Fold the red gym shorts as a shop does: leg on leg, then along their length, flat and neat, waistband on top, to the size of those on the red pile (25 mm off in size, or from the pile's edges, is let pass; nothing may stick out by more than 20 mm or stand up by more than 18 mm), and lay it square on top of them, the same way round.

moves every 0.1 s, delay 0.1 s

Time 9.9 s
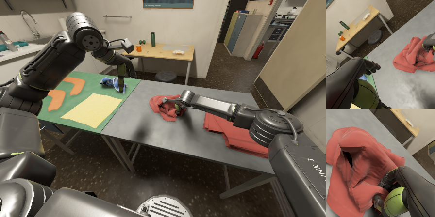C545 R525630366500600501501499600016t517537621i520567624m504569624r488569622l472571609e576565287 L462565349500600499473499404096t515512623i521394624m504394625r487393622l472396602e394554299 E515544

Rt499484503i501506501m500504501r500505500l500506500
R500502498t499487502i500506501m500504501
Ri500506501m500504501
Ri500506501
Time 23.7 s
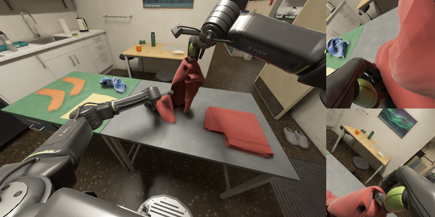C545 R532548368500594533501467594000t518547621i519561626m504557625r487551621l472553609e587527277 L483632378500600501535501406019t516465622i521433624m504430624r488432622l472430610e426582312 E515544

L500503498t500501500i500503500m500502500r500504500l500504500
Lt500498500i500504500m500503500
Lt501494498i500505499m500504499r500503500l500503500
Lt501493498i500506499
Lt501484495i500510498m500505499r500502500l500502500
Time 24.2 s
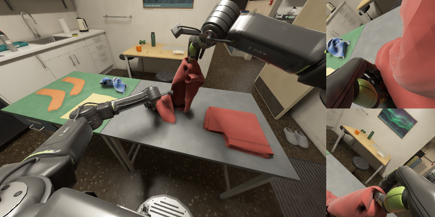C545 R532548368500594533501467594000t518547621i519561626m504557625r487551621l472553609e587527277 L483632378500600501535501406015t516465622i521436624m504434624r488437622l472435610e426582312 E515544

Lt502479491i499513496m500506498
Lt503472486i499517494m500509497r500502500l500502500
Lt503475486i499517493m500510497r500502500l500502500
Lt503475486i500518493r500502500l500502500
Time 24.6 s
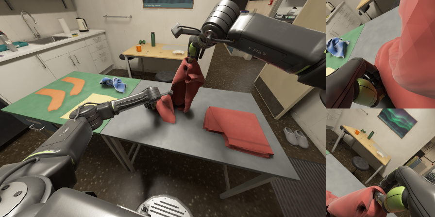C545 R532548368500594533501467594000t518547621i519561626m504557625r487551621l472553609e587527277 L483632378500600501535501406002t517456620i520440624m504438623r488439622l472437610e426582312 E515544

Lt503475486i500519493m501509497r500503500l500503500
Lt503474485i499520492m501509497
L501503498m501510497r500503500l500503500
L501503498t502473484i498521491
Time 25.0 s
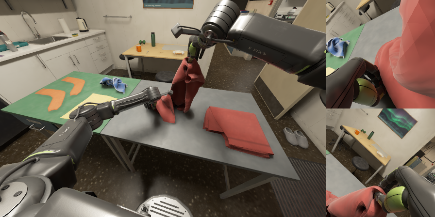C545 R532548368500594534501466594000t518547621i519561626m504557625r487551621l472553609e587527277 L483632378500600501535501406000t518455620i521440624m504440624r488442622l472440610e426582312 E515544

Lm500510496
Lr500501500l500501500
Lt501473484m500509496r500502500l500502500
Lt501473484i494521491
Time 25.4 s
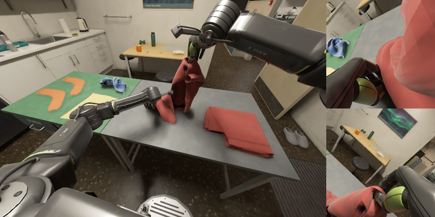C545 R532548368500594534501466594000t518547621i519561626m504557625r487551621l472553609e587527278 L483632378500600501535501406000t519454620i526441624m504447622r488444622l472442610e426582312 E515544

hold
Lt502473484i492521492m500505499r500501500l500501500
Li489518493r500502500l500502500
Lm501508497
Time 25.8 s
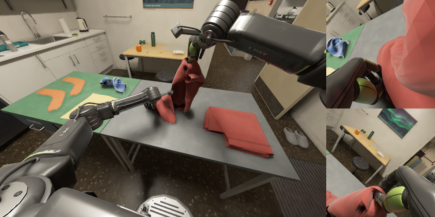C545 R532548368500594533501467594000t518547621i519561626m504557625r487551621l472553609e587527277 L483632378500600501535501406000t516449619i530445624m504445623r488446622l472444610e426582312 E515544

L500502498t505477486i491519492m501510496r500502500l501502500
Li496524490
Li496525489r500501500
L500499499500500500500t506476485m501511495r500502500l500502500
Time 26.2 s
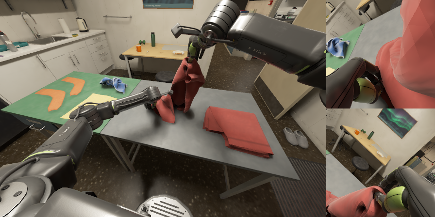C545 R532548368500594534501466594000t518547621i519561626m504557625r487551621l472553609e587527278 L483632378500600501535501406000t514448618i525442626m503444625r488448622l473446610e426582312 E515544

L498497498499502500500i495525489
L495493498499505501500
L490485497499506501500t507475484i495526488m502512495
L487478496500507500500
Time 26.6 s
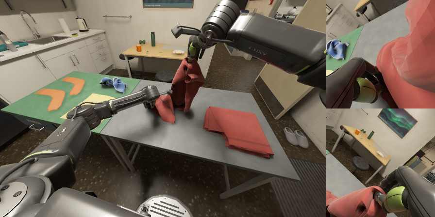C545 R532548367500594533501467594000t518547621i519561626m504557625r487551621l472553609e587527277 L481630377500600500530500405000t513448619i523441626m502445625r488450622l472448610e424581312 E515544

L485476496501509500500r500501500
L485477497502512500500i495527488l500501500
L484477498503513500500
L483478498503512500500
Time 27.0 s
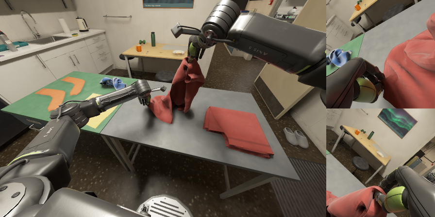C545 R532548367500594534501466594000t518547621i519561626m504557625r487551621l472553609e587527277 L475620376500600502515502401000t514448619i524441627m503445625r488451622l472448610e414577309 E515544

L482478498503510501500t507474483i495527487
L482479498502509501500
L482479498502509500500
L482479498502509500500
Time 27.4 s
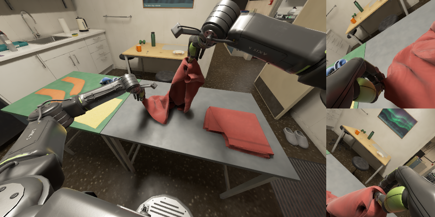C545 R532548367500594533501467594000t518547621i519561626m504557625r487551621l472553609e587527277 L466611376500600506500506400000t513448619i524442627m503445625r488451622l472449610e404573305 E515544

L487484498502507500500
L492489499501504500500
L497494499
hold
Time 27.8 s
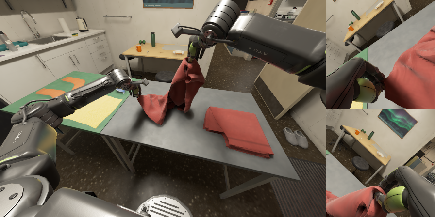C545 R532548367500594533500467594000t518547621i519561626m504557625r487551621l472553609e587527277 L461606376500600508491508401000t513448619i524442627m503445625r488451622l472449610e398570301 E515544

hold
hold
hold
hold
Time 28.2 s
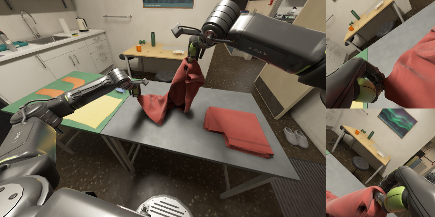C545 R532548367500594533501467594000t518547621i519561626m504557625r487551621l472553609e587527277 L461605376500600507491507401000t513448619i524442627m503445625r488451622l472449610e398570301 E515544

hold
R501497498 L500493498501501500500e497494499
R502496498 L499486498502502500500
R503494497501501500500 L498478499502502499500
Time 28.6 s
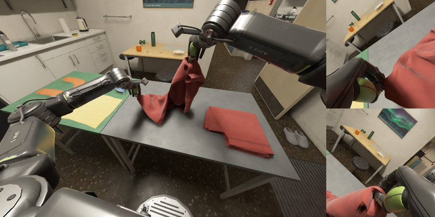C545 R532548367500594533501467594000t518547621i519561626m504557625r487551621l472553609e587527277 L461604376500600508490508401000t513448619i524442627m503445625r488451622l472449610e398569301 E515544

R504492496 L498474499502502499500
R504492496 L498472499502502500500
R503492497501500500500 L498471499502502500500
R504492497 L498471499502502499500
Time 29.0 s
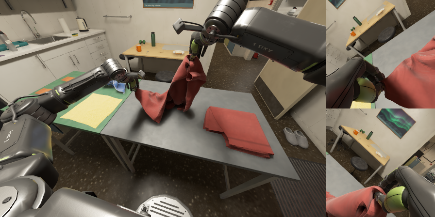C545 R533545367501594534501466594000t518547621i519561626m504557625r487551621l472553609e588526276 L460593377501599511487511401000t513448619i524442627m503445625r488451622l472449610e396565300 E515544

R504491496501501500500 L497472499503502499500
R503490496 L497472499503503500500
R503490496501501500500 L497472499502503500500
R504491496 L497472499502502500500
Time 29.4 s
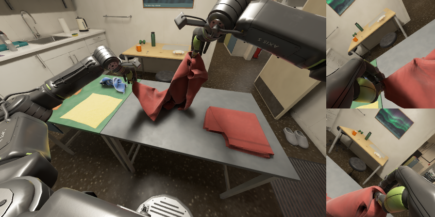C545 R534542366501594535502465594000t518547621i519561626m504557625r487551621l472553609e588525275 L458581377503599515484515403000t513448619i524442627m503445625r488451622l472449610e395562300 E515544

R504490496501501500500 L498472499503502500500
R504489496 L498471499503503499500
R503489496501500501500 L497472499502503499500
R503489496502501501500 L497472499503502500500
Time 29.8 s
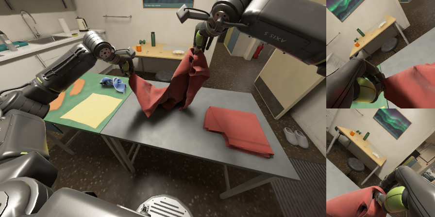C545 R536538365502593536503464593000t518547621i519561626m504557625r487551621l472553609e589523274 L457569377504598518480519404000t513448619i524442627m503445625r488451622l472449610e395558300 E515544

R504489496e500497499 L498472499503502500500e501489501
R504489495e500496498 L497472498503503499500
R504488495501501500500 L496472498503503499500
R504488496 L497472499503502500500
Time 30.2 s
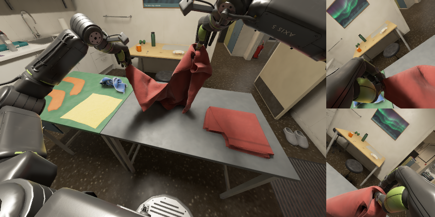C545 R537534364502593538504462592000t518547621i519561626m504557625r487551621l472553609e589521273 L455557378506597522477523406000t513448619i524442627m503445625r488451622l472449610e396554300 E515544

R504487496 L497472499503502500500
R504487495501501500500 L497472499503502499500
R504486495502501500500 L497472499503502499500
R504486495502501500500 L496472499504502499500
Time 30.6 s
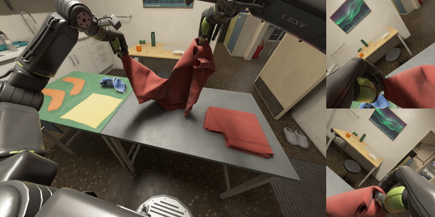C545 R538529363502592539506461592000t518547621i519561626m504557625r487551621l472553609e589519272 L454545378507596526474527407000t513448619i524442627m503445625r488451622l472449610e397551301 E515544

R504485495502501500500 L496472499504502499500
R504485495502501500500 L496472499504501499500
R504485495502501500500 L497472498504501498500
R504484494502501500500 L497472498504501498500
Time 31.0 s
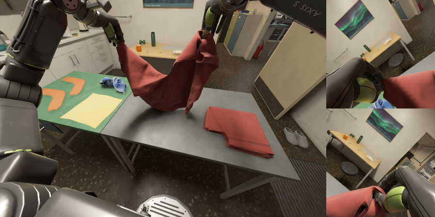C545 R540523361503591542507458591000t518547621i519561626m504557625r487551621l472553609e589517270 L452534379510594531473533410000t513448619i524442627m503445625r488451622l472449610e398547302 E515544

R504483494503501499500 L496472499504501499500
R504482494 L496472499504502499500e503488500
R504482494502501500500 L496472499504502499500
R503481494502501500500 L495472499505501499500
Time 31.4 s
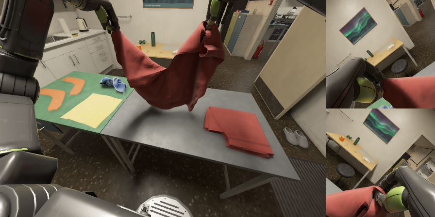C545 R541516360504589544508455589000t518547621i519561626m504558625r487551621l472553609e589514268 L450522379513592536471538412000t513448619i524442627m503445625r488451622l472449610e400543302 E515544

R504481494502502500500 L495473499505501499500
R504480494503502500500 L495472499505501498500
R504480493 L495472499505501498500
R505479493502501500500 L496473499504502499500
